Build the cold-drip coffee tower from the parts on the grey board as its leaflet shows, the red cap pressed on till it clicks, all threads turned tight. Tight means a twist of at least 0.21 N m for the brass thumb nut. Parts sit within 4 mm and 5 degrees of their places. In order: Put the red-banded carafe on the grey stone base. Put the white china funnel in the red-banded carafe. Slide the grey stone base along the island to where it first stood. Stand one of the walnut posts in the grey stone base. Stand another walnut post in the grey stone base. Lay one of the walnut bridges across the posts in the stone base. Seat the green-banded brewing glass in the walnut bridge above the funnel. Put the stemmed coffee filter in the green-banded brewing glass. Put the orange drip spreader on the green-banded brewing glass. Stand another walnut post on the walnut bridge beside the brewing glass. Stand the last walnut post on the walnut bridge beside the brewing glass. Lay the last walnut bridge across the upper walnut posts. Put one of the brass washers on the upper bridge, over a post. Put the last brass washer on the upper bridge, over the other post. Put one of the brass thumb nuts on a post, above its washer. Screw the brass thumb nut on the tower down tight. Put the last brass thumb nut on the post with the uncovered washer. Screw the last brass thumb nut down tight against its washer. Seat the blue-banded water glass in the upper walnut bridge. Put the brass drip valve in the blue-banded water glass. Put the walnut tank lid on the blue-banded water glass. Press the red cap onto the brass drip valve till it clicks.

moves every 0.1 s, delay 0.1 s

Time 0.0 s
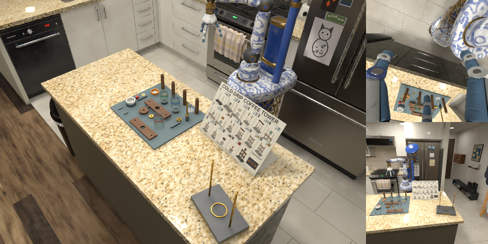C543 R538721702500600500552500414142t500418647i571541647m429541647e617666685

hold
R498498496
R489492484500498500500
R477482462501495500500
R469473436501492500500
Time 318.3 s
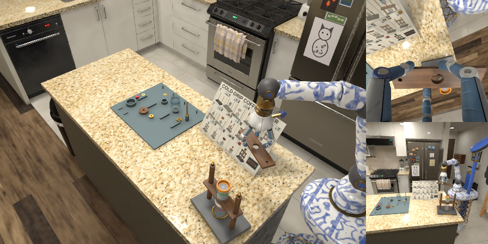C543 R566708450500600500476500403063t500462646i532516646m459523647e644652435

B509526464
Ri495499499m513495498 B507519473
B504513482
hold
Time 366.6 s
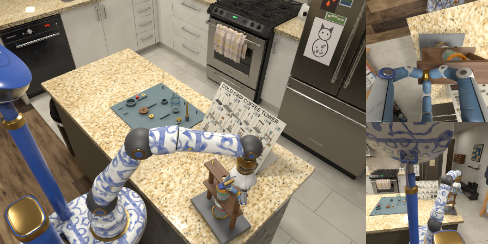C543 R542723398500600500501500600015t500482632i513506632m487507632e461659400

hold
hold
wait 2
Ri496497497m503498498
R500500500501499500500t500501499i498499499m501499499
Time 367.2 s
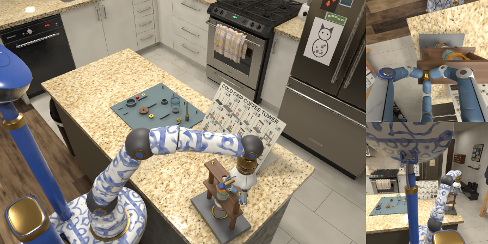C543 R542723398499600500501500600015t500482633i513506632m487507632e462659400

Rt500499500i501500500m499500500
R500500500500500500500i501501500m499501500
Rt500498500i502501500m498501500
Rt500497500i503502500m497502500
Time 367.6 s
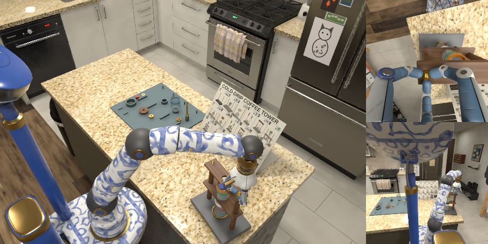C543 R542723398499600501500499600016t500482632i513506632m486507632e462659400

Rt500494500i505503500m495503500
Ri505503500
Rt500497500i504503500
R499496500t500498500i503503500m497502500
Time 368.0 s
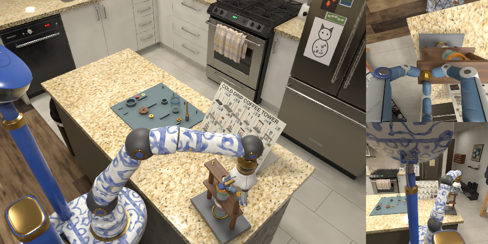C543 R542723398499600501500499600027t500476632i518509632m482510632e462659400

R500485500i502502500
R500476503t500497500i503503500m496503500
R501473509499498500500t500492501i508505500m492505500
R502474521499494500500t500490506i512507507m488507507
